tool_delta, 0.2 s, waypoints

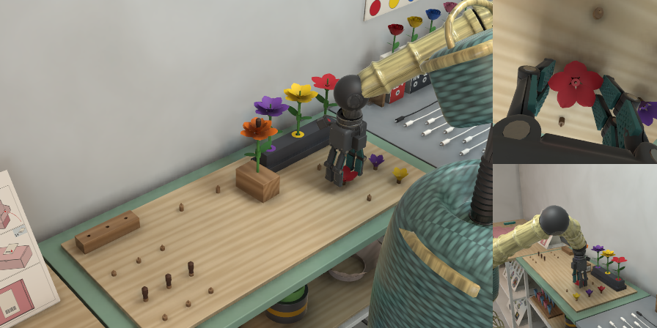R 254 1074 1522, 0 100 0, 76 0 65, 63. Base. Camera 1126, 0 57 82, 100 0 0

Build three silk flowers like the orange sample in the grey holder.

R501501484500500500494 B500500500
